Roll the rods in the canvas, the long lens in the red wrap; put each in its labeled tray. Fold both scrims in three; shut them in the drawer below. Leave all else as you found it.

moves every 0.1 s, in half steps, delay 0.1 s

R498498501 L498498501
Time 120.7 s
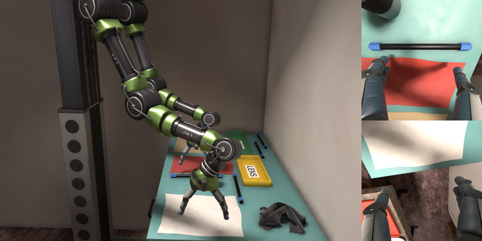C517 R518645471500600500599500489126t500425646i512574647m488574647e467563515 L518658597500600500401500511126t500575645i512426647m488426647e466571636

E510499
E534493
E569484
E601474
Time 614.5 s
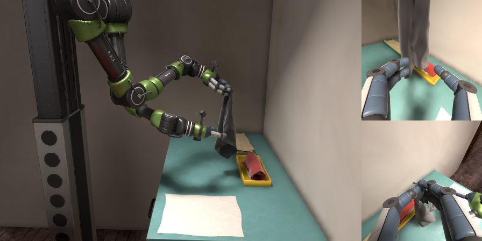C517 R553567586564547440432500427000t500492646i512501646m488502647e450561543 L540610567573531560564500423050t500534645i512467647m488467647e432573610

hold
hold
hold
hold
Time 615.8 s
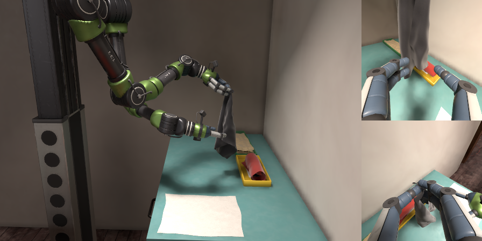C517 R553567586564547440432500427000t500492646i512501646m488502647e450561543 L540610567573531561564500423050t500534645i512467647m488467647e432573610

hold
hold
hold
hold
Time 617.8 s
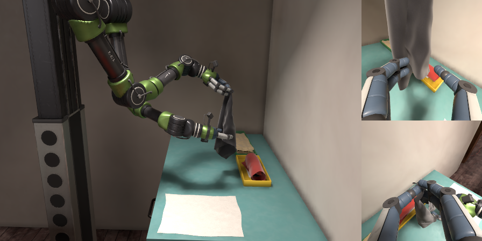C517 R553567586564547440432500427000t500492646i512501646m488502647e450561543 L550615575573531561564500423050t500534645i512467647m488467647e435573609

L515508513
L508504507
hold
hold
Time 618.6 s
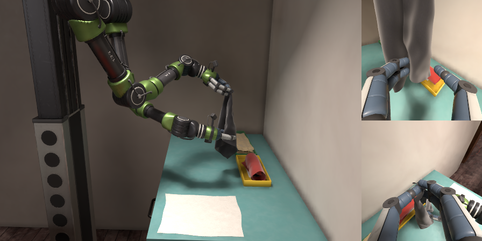C517 R553567586564547440432500427000t500492646i512501646m488502647e450561543 L553616577573531561564500423050t500534645i512467647m488467647e436573609

hold
hold
hold
hold
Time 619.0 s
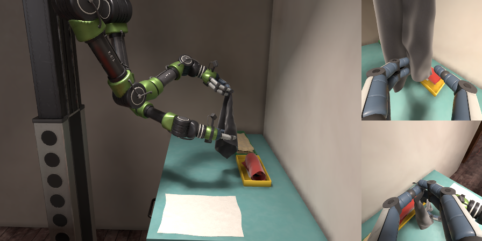C517 R553567586564547440432500427000t500492646i512501646m488502647e450561543 L553616577573531561564500423050t500534645i512467647m488467647e436573609

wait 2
Lt500498500i500502500m500502500
Lt500495500i500506500m500506500
hold
Lt500495500i500506500m500506500
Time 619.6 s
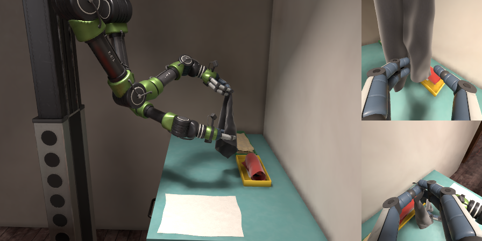C517 R553567586564547440432500427000t500492646i512501646m488502647e450561543 L553616577573531561564500423044t500531645i512470647m488470647e436573609

Lt500495500i500506500m500506500
Lt500495500i500506500m500506500
Lt500495500i500506500m500506500
Lt500495500i500506500m500506500
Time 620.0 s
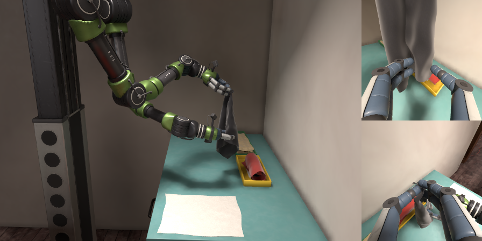C517 R553567586564547440432500427000t500492646i512501646m488502647e450561543 L553616577573531561564500423031t500525645i512477647m488477647e436573609

Lt500495500i500506500m500506500
Lt500495500i500506500m500506500
Lt500495500i500506500m500506500
Lt500495500i500506500m500506500
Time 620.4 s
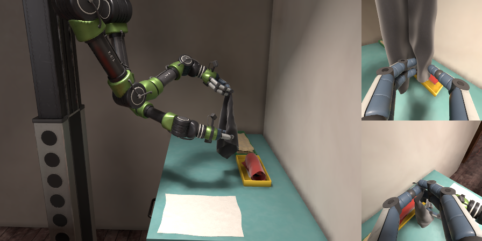C517 R553567586564547440432500427000t500492646i512501646m488502647e450561543 L553616577573531561564500423018t500519645i512484647m488484647e436573609

Lt500495500i500506499m500506499
Lt500495500i500506499m500506499
Lt500495500i500506500m500506500
Lt500495500i500505500m500505500
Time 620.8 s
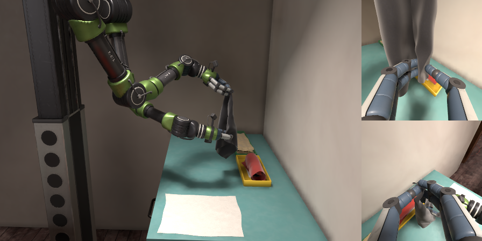C517 R553567586564547440432500427000t500492646i512501646m488502647e450561543 L553616577573531561564500423006t500513645i512491646m488491646e436573609

Lt500495500i500505500m500505500
Lt500495500i500505500m500505500
Lt500495500i500505500m500505500
Lt500494500i500505500m500505500
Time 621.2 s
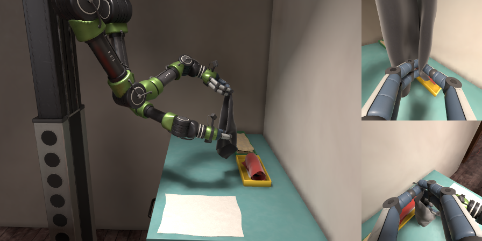C517 R553567586564547440432500427000t500492646i512501646m488502647e450561543 L553616577573531561564500423000t500509646i512495647m488495647e436573609

Lt500496499i500503499m500503499
Lt500487494i500511495m500511495
Lt500478488i500518491m500518491
Lt500474484i500522488m500522488
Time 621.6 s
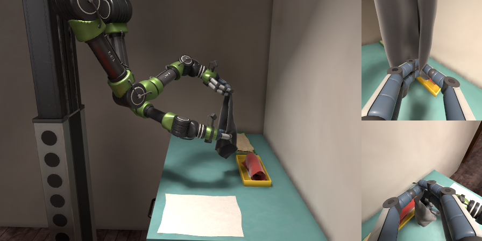C517 R553567586564547440432500427000t500492646i512501646m488502647e450561543 L553616577573531561564500423000t500508647i512496648m488496648e436573609

hold
Lt500475485
hold
hold
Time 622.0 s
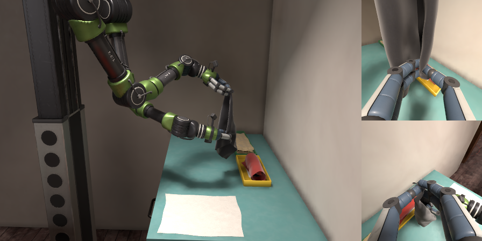C517 R553567586564547440432500427000t500492646i512501646m488502647e450561543 L553616577573531561564500423000t500507646i512496648m488497647e436573609

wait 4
R500498498 L492496502500502500500
R503498497502500502500 L486496503502506500500
R511498496505500503500 L477494507502512498500
R517498492505500505500 L470492511502516498500
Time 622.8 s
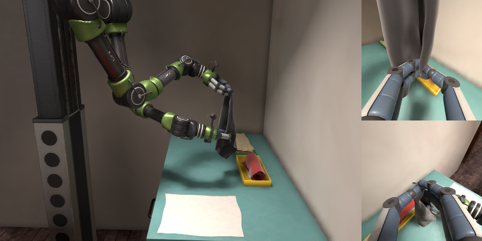C517 R553567586564548440432500427000t500492646i512501646m488502647e451561543 L552616577574531559562500422000t500507646i512496648m488497647e434573611

R518498490505498505500 L466492513502520498500
R520498490508498507500 L464490516501522496500
R518498490508496507500 L466490515503522495500
R518498488508496507500 L468490515503520495500
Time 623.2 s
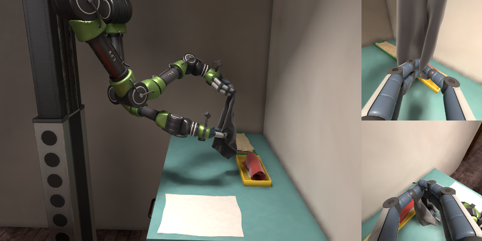C517 R557567585563552442432500427000t500492646i512501646m488502647e453560543 L546615580581529550553500415000t500507646i512496648m488497647e425574618

R516500486508496507500 L471490516503520497500
R513500485506498507500 L473490516503520497500
R511498485506498507500 L477490517503520497500
R507498484506498507500 L479488517503518495500
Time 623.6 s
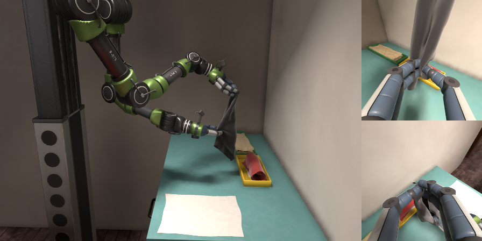C517 R560567583562557445434500425000t500492646i512501646m488502647e455560541 L542613582587527541542500409000t500507646i512496648m488497647e417573623

R505498485508496507500 L485488517503518495500
R501500484508496509500 L487488517503516495500
R500502482508498509500 L492490518505516497500
R498502482508498509500 L492490520507516496500
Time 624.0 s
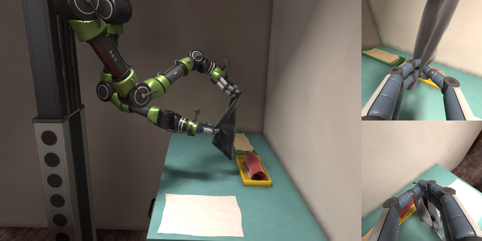C517 R561568581560561449435500424000t500492646i512501646m488502647e455560540 L540611585591525532533501406000t500507646i512496648m488497647e411572625

R498504480508498510500 L494488522509518494500
R497504476508496510500 L494488522511518494500
R497504474508498510500 L495490524513520495500
R497506474508498510500 L495490524515520495500
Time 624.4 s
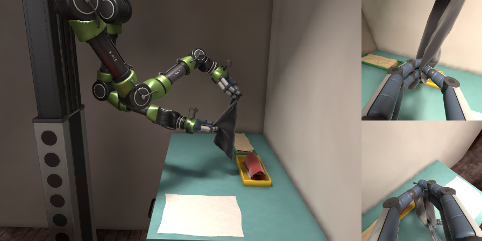C517 R561569578557567453436500423000t500492646i512502646m488502647e456561537 L539610589595521524523505403000t500507646i512496648m488497647e406571625

R497506474508498510500 L497490525520520496500
R497508474508498510500 L497490525520518496500
R497508474508496510500 L497488525522518497500
R497508474508496510500 L497488525522518497500
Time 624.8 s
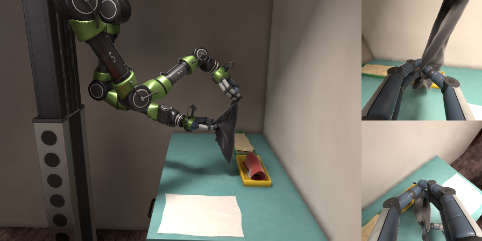C517 R560570574553573457437500422000t500492646i512502646m488502647e456562535 L539608593598516515512515402000t500507646i512496648m488497648e402571623

R497508476508498510500 L497488525522518499500
R497508478508498510500 L500486527522516499500
R498510482510500510500 L500484527524516499500
R497512484511500512500 L502484528524514499500
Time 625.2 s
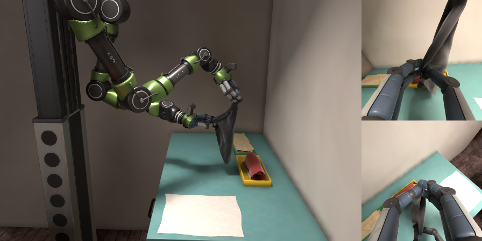C517 R560572570549578461439500421000t500492646i512501646m488502647e457562532 L539606597599514506502528404000t500506646i512496648m488497648e401570619

R495514485511500512500 L506482529524514499500
R495514487509500512500 L511478530525514501500
R495516487509500512500 L514476530527514500500
R495516487509502512500 L516474529529514502500
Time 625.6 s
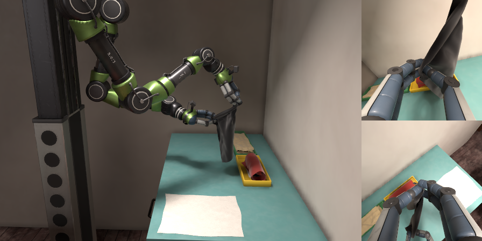C517 R560575568544583466438500421000t500492646i512501646m488502647e458562530 L541603602599513500494541409000t500506645i512496648m488497647e402571616

R493516487511502512500 L518474529531514502500
R491518488511502512500 L520474528531514502500
R491518488509500512500 L522474528531514504500
R492518490509500512500 L522474526534516505500
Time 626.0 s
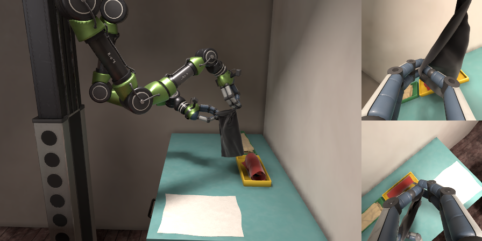C517 R559578566537588471438500422000t500492646i512501646m488502647e458563529 L544599607599515494486556418000t500506645i512496648m488497647e407572614

R492516491509500512500 L521474522536516507500
R492514493511502512500 L520478518536516507500
R492514493508502510500 L517478515537516509500
R493512495508502510500 L517480511537516511500
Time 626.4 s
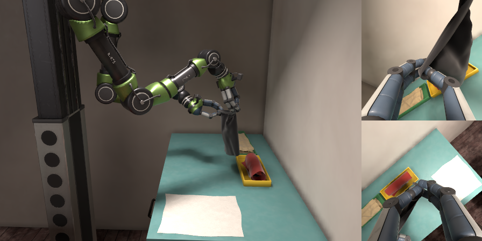C517 R558581565531592475437500422000t500492646i512501646m488502647e459563528 L548595611597520488477571433000t500506645i512497647m488497647e413573614

R493512495508500510500 L516482509537516513500
R495510495508500509500 L516482509537516513500
R495512495508500509500 L516482507539516512500
R493512495508502509500 L516482507540514514500
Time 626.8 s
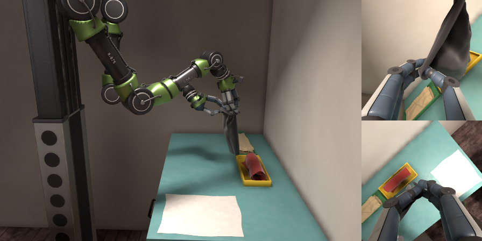C517 R557583565526594479437500422000t500492646i512501646m488502647e460562527 L551593612594529484466581453000t500506645i512497647m488497647e421574616

R493512495508502509500 L515482505540512514500
R493510495506502509500 L515484505538512516500
R493510495506500509500 L515484503538510516500
R493508495506500509500 L517484503540508516500
